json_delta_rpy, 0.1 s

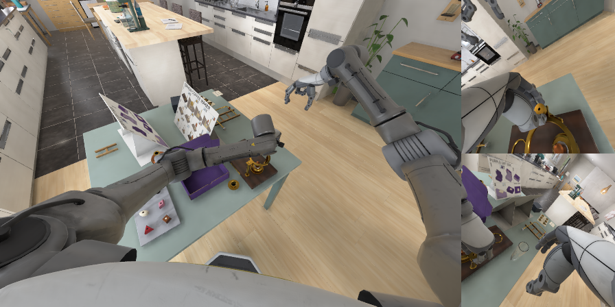R 784 -199 335, 0 0 -100, 55 84 0, 74, tips 11 6 134, 25 96 136, 7 96 135, -11 43 72. L 656 -112 159, 0 0 -100, -86 52 0, 18, tips 16 -33 134, 26 -67 135, 7 -67 135, -11 -46 60. Base. Camera 133 9 736, 62 9 -78, 14 -99 0

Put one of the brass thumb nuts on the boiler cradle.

{"left": {"rotation": {"roll": 0.1, "pitch": 0.0, "yaw": -1.5}, "grip": 0.03}}
